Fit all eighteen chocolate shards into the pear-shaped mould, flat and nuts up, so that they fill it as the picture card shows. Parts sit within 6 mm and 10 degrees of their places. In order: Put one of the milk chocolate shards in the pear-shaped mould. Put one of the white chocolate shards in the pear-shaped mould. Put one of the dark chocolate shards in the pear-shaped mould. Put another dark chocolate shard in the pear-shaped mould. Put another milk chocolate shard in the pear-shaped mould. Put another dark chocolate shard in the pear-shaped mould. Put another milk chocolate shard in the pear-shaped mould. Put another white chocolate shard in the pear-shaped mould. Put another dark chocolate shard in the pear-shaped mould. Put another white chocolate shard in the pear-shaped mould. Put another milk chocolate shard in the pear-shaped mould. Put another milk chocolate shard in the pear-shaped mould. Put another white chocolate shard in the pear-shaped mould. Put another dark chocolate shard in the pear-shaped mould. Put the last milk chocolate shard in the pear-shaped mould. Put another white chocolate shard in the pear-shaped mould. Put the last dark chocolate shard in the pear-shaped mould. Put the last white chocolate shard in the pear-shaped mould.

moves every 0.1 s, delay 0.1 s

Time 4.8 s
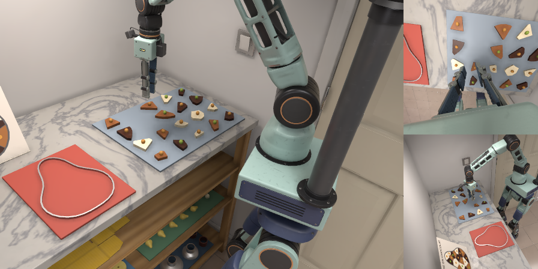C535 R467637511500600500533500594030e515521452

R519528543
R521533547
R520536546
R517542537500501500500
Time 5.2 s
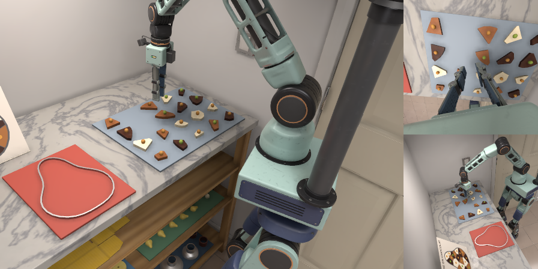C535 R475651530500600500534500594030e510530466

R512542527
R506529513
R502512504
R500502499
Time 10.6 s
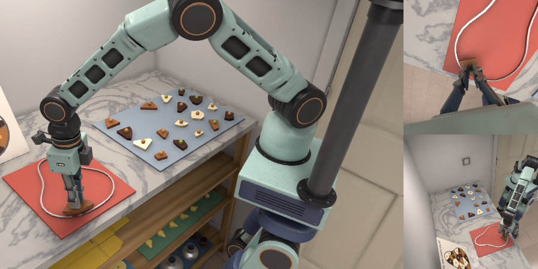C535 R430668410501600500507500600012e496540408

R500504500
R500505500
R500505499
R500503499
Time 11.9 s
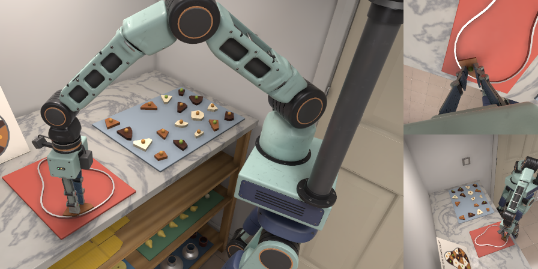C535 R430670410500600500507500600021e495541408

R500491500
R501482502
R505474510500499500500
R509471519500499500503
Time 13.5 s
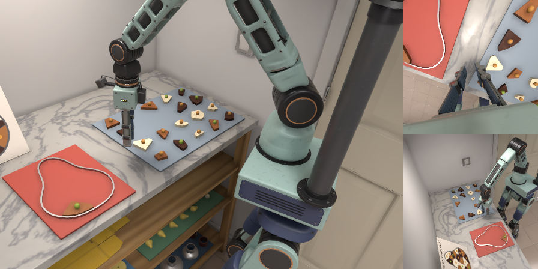C535 R459657476500600500501500600030e509523441

R516514534
R512515525
R506511512
R501507504
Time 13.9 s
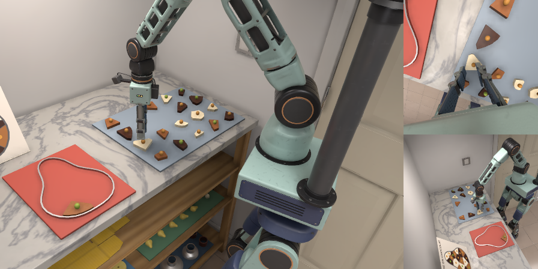C535 R464662487500600500501500600030e507526448

hold
hold
hold
hold
hold
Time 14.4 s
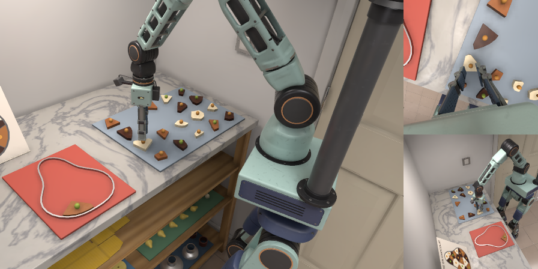C535 R464663487500600501501499600030e507526448

R500509500
R501518500
R500517500
R500510500500500500470
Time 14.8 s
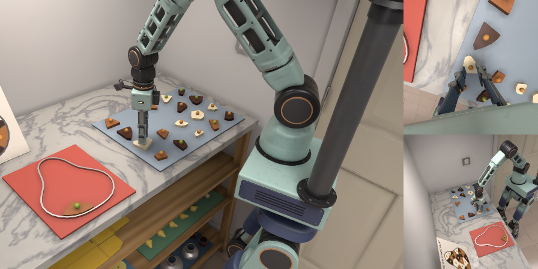C535 R464669487501600500501500600030e504529449

R500504500
hold
hold
hold
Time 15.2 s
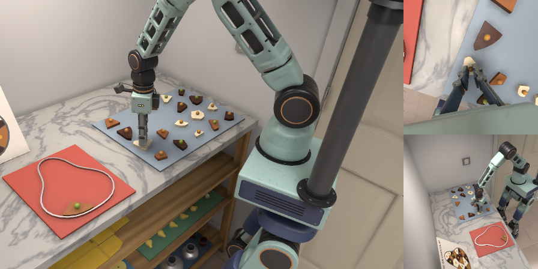C535 R464670487500600501501499600013e504530450

R500500500
R500498500
R500490500
R500480499
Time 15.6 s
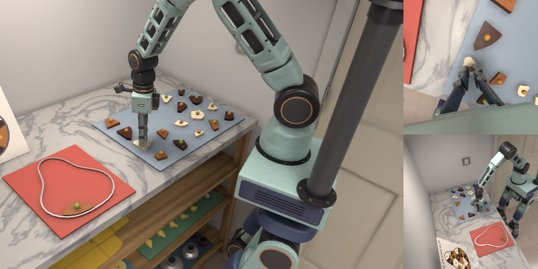C535 R464668487500600501501499600012e504529449

R496472491500498500500
R490469481500496500500
R483476469500494499500
R478486459500492499500
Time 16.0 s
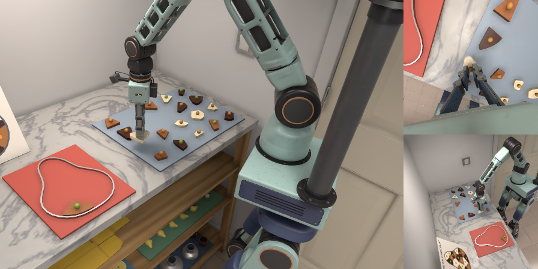C535 R459656477500600501494499600012e510523443

R474493452500491500500
R472494447500490501500e495501474
R471497445499489500500
R471500445499489500500
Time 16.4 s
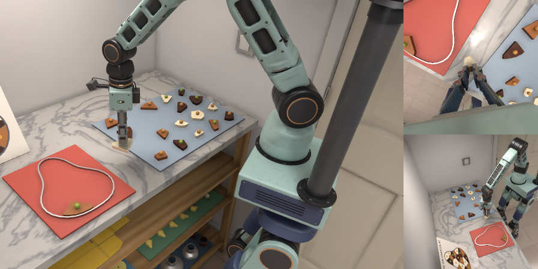C535 R449654456500600501480499598012e508523432

R471502446500490501500
R471504446500490501500
R473506449499490500500
R476510454499491500500
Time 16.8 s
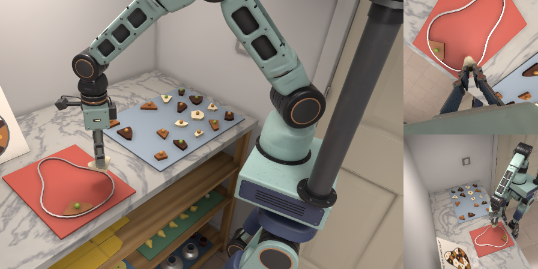C535 R437656433500600501465499594012e503528423

R482514466499493501500
R487517476500495501500
R493519488
R498519496
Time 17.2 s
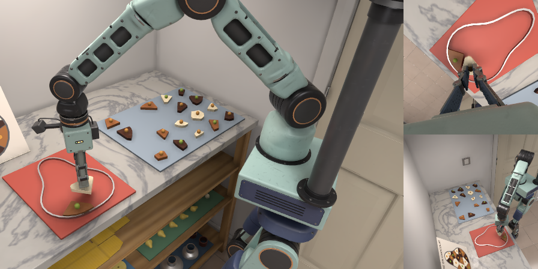C535 R431663422500600501458499591012e498535418

R500513500499500501500e496506498
R500505501
hold
hold
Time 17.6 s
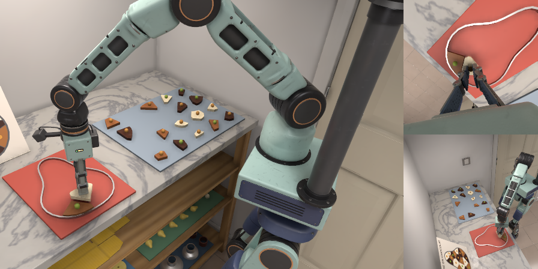C535 R431666422499600500458500591012e496536417

R500502501
R500505501500499500500
R500505500
R500503499
R500503499
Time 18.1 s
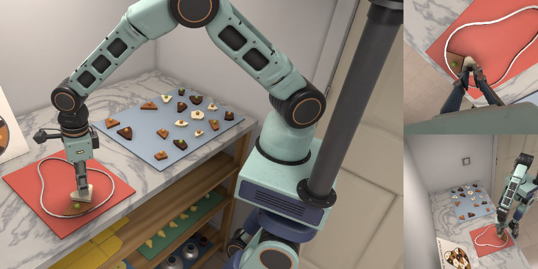C535 R431668422499600500457500590012e496537417

R500505500
R500505500
R500504500
hold
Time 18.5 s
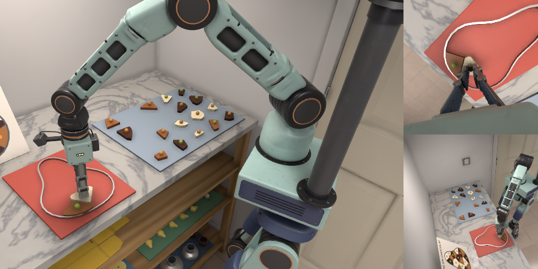C535 R431670422499600500457500590012e495538417

hold
R500500500500500500510
R500500500500500500508
hold
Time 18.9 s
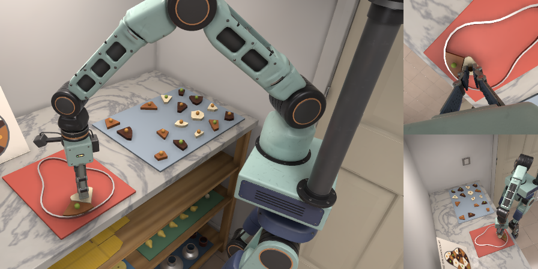C535 R431670422500600500457500590019e495539417

hold
R500499500
R500491500
R501482501
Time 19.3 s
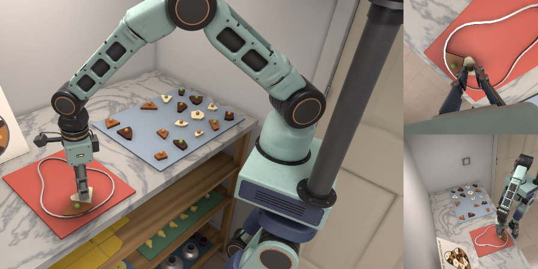C535 R431670422500600500457500590021e495538417

R506476509500501500500
R511475519500502500503
R517482532500502500500
R522489542500502500500
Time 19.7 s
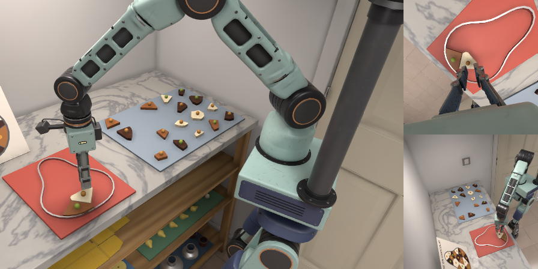C535 R434660427499600500459499591024e501530422

R527494549500503499500
R529494554500504499500
R530495555500504499500
R530496556500504500500e512491522
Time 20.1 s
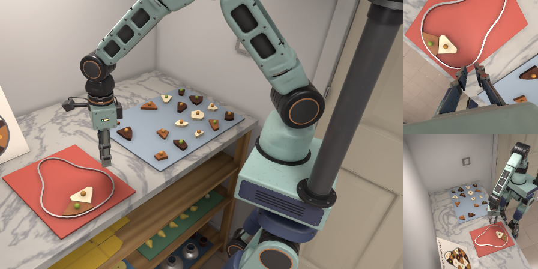C535 R445657449499600500463500593024e507524433

R530497556501504500503
R530497555501504499500
R530497555500504499500
R530498556500503500500
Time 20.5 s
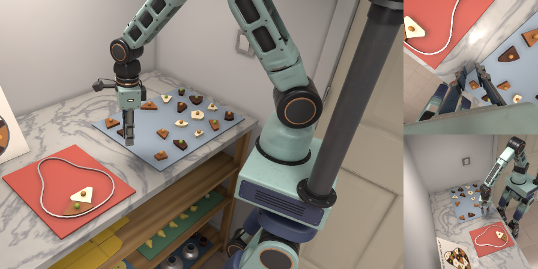C535 R458655474500600500469500595027e512522444

R530499555501503500500
R530500555501504499500
R530500556501504499500
R530501555500504500503
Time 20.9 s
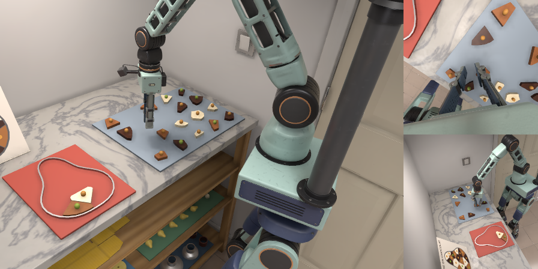C535 R471655498500600500474500597027e515522455

R530501556501504500500
R530502556501504500500e503509527
R530502555501504500500e503511528
R531503556500504500500e505514531
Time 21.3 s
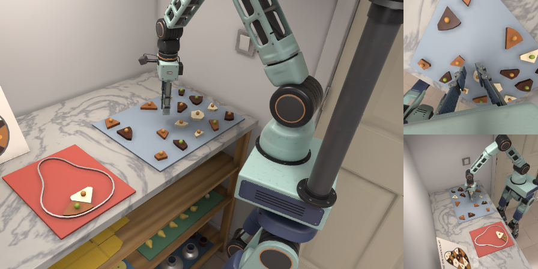C535 R484655522500600500480500598030e517526468

R531504557500504500500
R530504557501504500500
R530504555501504500500
R530505554501504500500
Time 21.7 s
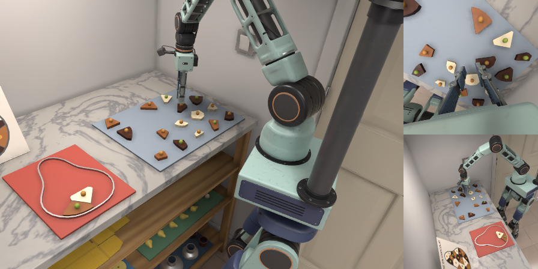C535 R496657547500600500486500599030e520534483

R528507552501504500500
R525508546501503500500
R519509535501502500500
R513510525501502500500
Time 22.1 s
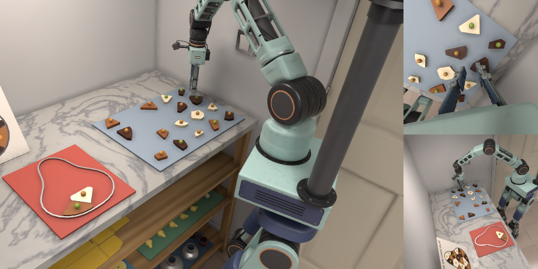C535 R508660568500600500490501600030e524544496

R506509513
R502506504
hold
hold
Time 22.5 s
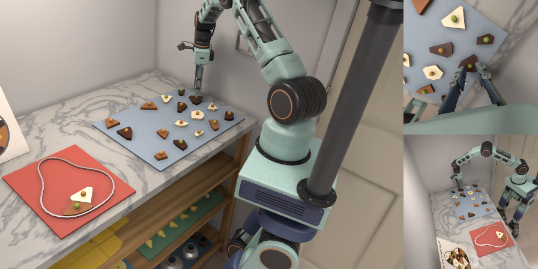C535 R510663573500600500492500600030e525547499

hold
hold
R501510499
R501518498
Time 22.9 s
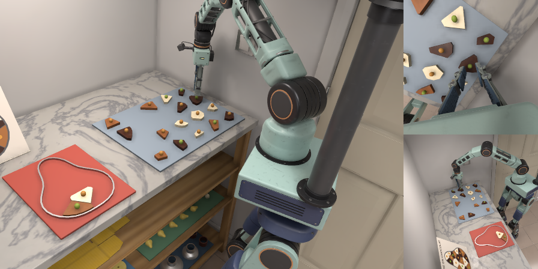C535 R510665573500600500492500600030e525548499

R501518498
R500510500501500500470
R500505500
hold
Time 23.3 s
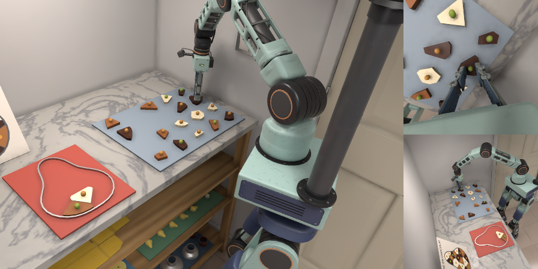C535 R511670572501600501492499600017e524550500

hold
hold
hold
R500498500
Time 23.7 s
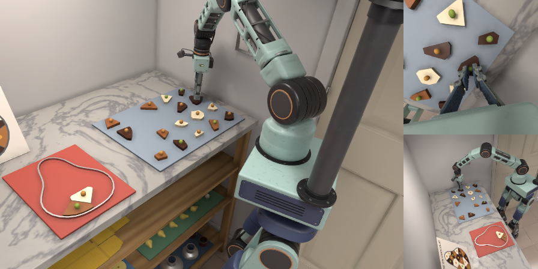C535 R510670572501600501492499600012e524550500

R500490500
R499481498
R494475490500503500500
R488474481499506500500e492479479
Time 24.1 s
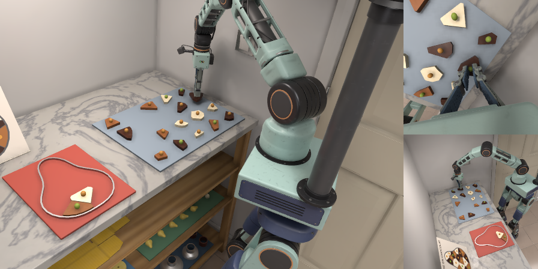C535 R509663571500600501493499600012e525545497

R481481469499510500500e487479474
R475489459499513500500e485479470
R471494452499515499500e483480467
R468494448499516499500e483481464
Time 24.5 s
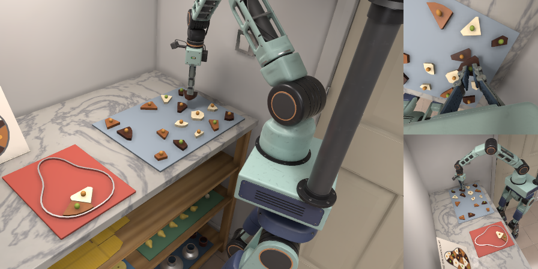C535 R500657554500600501512499599012e519536484

R467495445499517500500e483482462
R467496445499517500500
R467496446499517500500
R466497445499517500500
